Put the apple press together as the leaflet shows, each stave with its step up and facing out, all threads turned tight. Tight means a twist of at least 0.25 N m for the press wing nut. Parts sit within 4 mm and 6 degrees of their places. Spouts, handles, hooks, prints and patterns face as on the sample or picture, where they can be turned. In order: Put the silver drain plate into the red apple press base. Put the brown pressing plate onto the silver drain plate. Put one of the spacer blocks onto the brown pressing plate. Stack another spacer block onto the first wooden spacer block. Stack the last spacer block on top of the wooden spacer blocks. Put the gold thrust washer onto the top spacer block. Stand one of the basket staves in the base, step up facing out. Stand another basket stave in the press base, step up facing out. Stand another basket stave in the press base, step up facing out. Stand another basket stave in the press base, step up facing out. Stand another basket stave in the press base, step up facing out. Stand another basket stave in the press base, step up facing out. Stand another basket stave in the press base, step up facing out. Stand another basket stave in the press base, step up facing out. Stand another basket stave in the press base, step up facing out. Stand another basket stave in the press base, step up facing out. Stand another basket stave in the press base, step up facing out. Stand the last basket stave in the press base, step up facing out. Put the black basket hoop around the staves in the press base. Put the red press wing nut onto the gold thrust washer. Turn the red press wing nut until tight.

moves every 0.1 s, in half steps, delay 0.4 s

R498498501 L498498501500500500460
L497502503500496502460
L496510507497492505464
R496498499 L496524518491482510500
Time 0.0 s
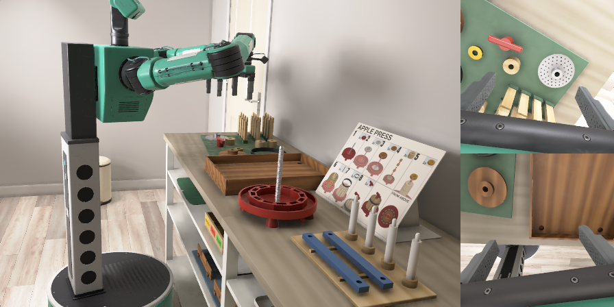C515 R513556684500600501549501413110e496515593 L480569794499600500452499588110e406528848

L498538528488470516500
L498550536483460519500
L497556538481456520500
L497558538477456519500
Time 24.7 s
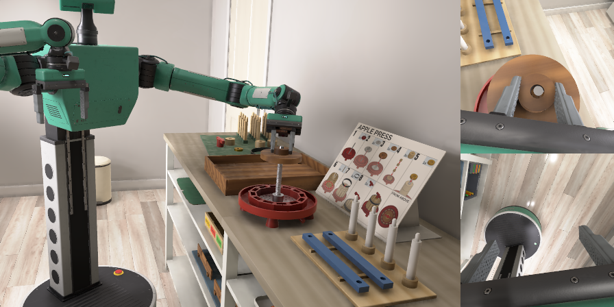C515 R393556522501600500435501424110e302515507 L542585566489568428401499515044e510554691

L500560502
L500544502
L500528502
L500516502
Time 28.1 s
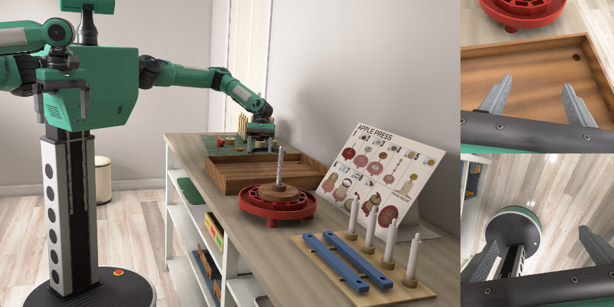C515 R394555522500600500435501424110e302515506 L531605648494568427400500508068e487545761

L472506635500498500500
L472506635502496500500
L473506633
L471508633500498500500
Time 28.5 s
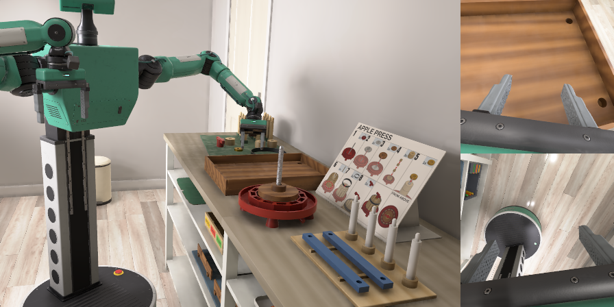C515 R394555522500600500435501424110e302515506 L525607680496568427400500505068e468524777

L471508633500498500500
L472506635500496500500
L472506635
L472506635502498500500
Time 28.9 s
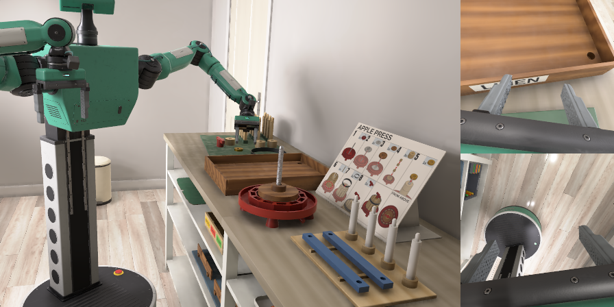C515 R394555522500600500435501424110e302515506 L519608708498568427400500503068e454515784

L473506633502496500500
L471506633
L471506633500498500500
L472508635500498500500
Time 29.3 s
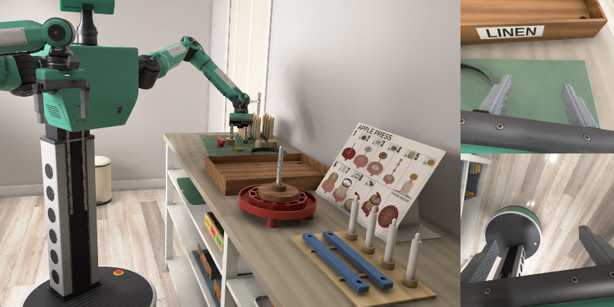C515 R394555522500600500435501424110e302515506 L514610733499568427400500501068e446512787

L473508631500496500500
L474506621
L477504608502498500500
L482504576502498500500
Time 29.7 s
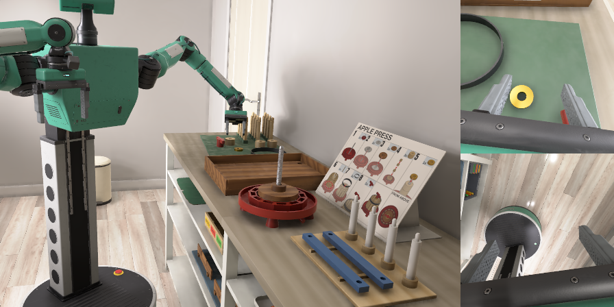C515 R394555522500600500435501424110e302515506 L508611765501568427400500498068e439513789

L489502547
L495500519
L497498505
hold
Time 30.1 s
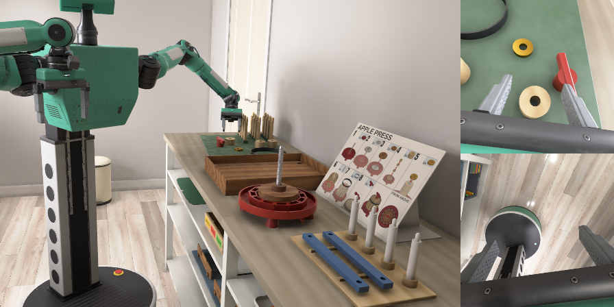C515 R394555522500600500435501424110e302515506 L504612786503568427400500496068e439517790

hold
hold
hold
hold
hold
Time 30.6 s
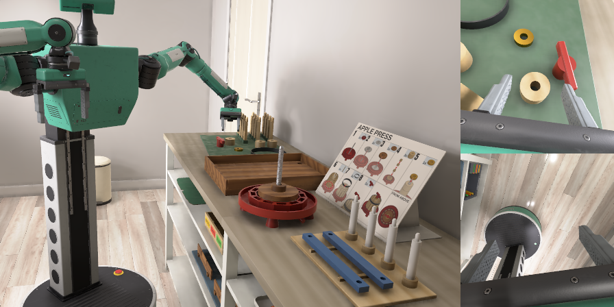C515 R394555522500600500435501424110e302515506 L503613790503568427400499496068e440519790

hold
L498506491
L498516483
L498534473499498498500
L499548471
L498550481
L498544491
L496532499
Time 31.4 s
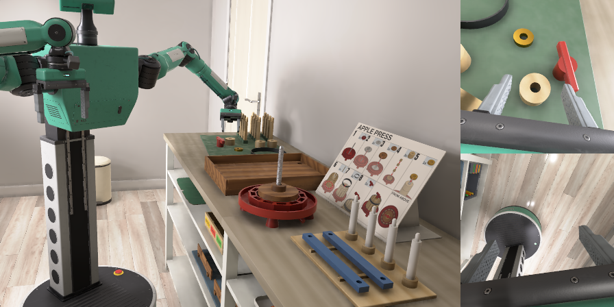C515 R394555522500600500435501424110e302515506 L503614788503568427400499496068e440519790

L498520501
L498508501
hold
hold
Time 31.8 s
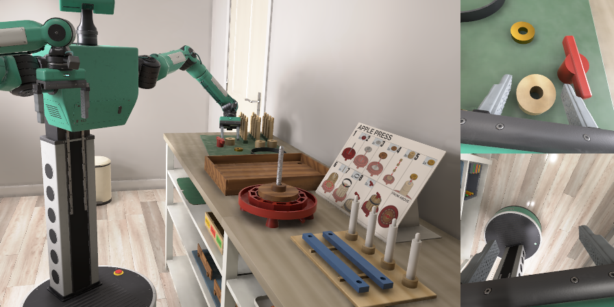C515 R394555522500600500435501424110e302515506 L503625784504568426400500495068e443524790

L498498500500500500460
L498498500500500500460
L498498500500500500460
L496498501500500500490
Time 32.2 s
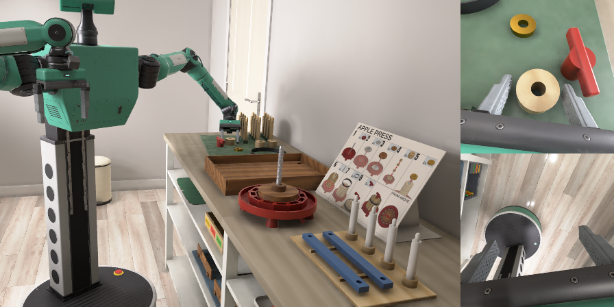C515 R394555522500600500435501424110e302515506 L503628784504568427400500495068e444526790

L496498501500500500490
L498498500500500500490
L498498500
hold
hold
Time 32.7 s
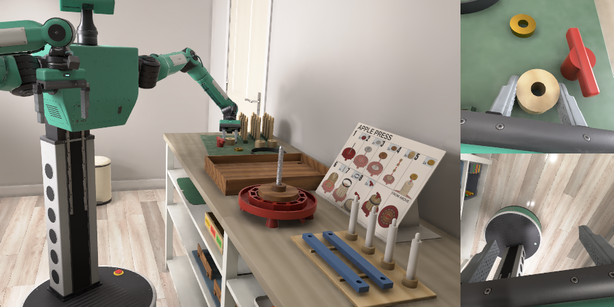C515 R394555522500600500435501424110e302515506 L503628784504568427400500495050e444526790

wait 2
L498484500
L499466498
L500446482
L503438460
L509446426
L516458395
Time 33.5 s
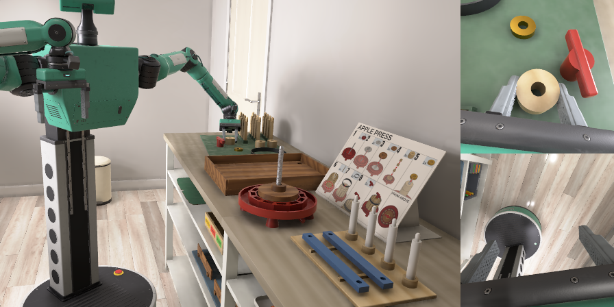C515 R394555522500600500435500424110e302515506 L504625784504568427400500495050e443524790

L523464376
L522464370
L523464368
L521464367
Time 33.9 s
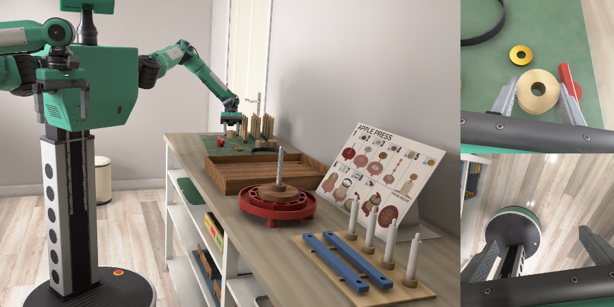C515 R394555522500600500435500424110e302515506 L506614770504568427400500495050e438515790

L520466369
L523466368
L523466368
L523464368
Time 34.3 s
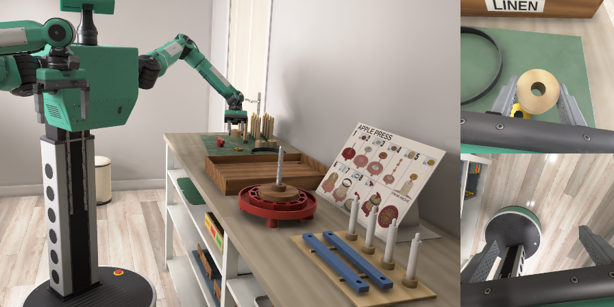C515 R394555522500600500435500424110e303515506 L511608746504568427400500495050e438510788

L522464370
L522464370
L523464368
L522466370498500500500
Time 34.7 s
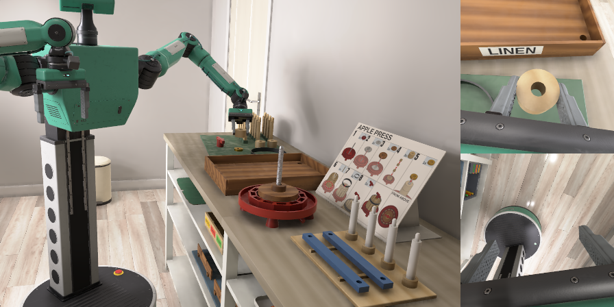C515 R394555522500600500435500424110e302515506 L516602718504568427400500495050e444508786

L522466370
L520464369
L522464370e574564466
L523466368498500500500
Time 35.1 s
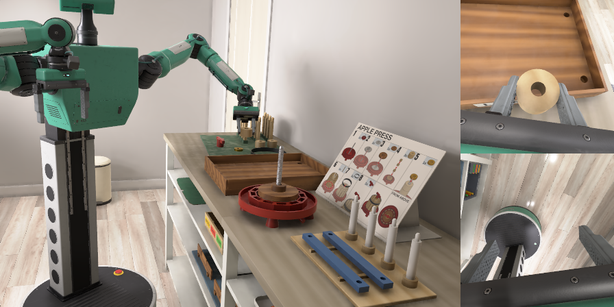C515 R394555522500600500435500424110e302515506 L521594686504568427400500495050e459510780

L523464368
L524464372e577678434
L526464373
L526462371
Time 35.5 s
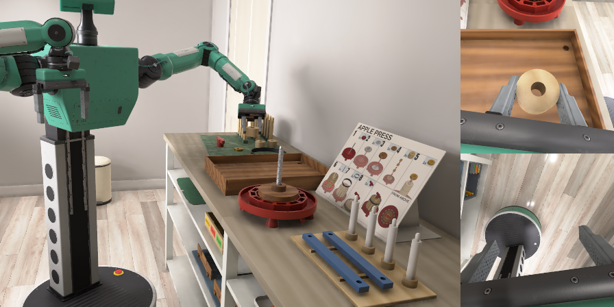C515 R394555522500600500435501424110e302515506 L526588658503568427400500496050e475523772

L523464368
L521464367
L521464367
L520466369
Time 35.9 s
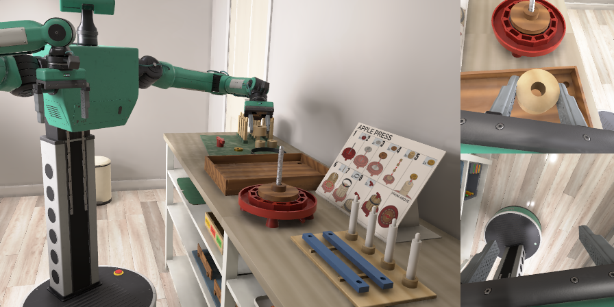C515 R394555522500600500435500424110e302515506 L531582634503568426400500496050e486550761

L522466370
L522466370
L521468375
L519474385
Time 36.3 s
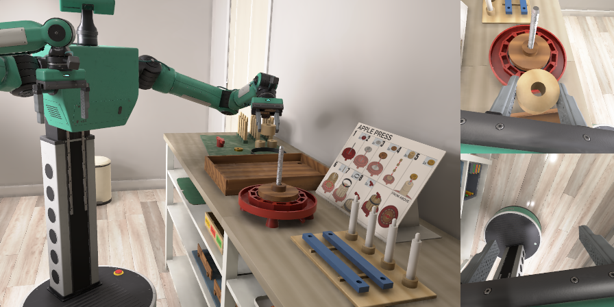C515 R394555522500600500435501424110e302515506 L536575606503568426400500495050e500568731

L517490410
L512510439
L507528471
L504530493
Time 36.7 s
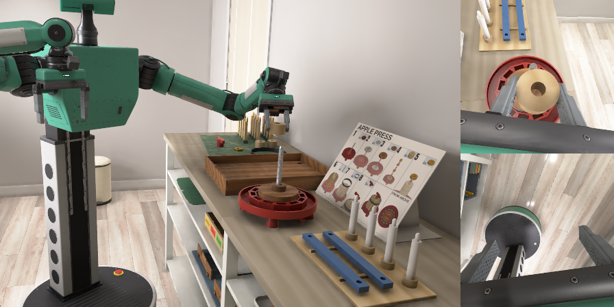C515 R394556522500600500435501424110e302515507 L541568576503568427400500495050e507567695

L501522502
L501508504
hold
hold
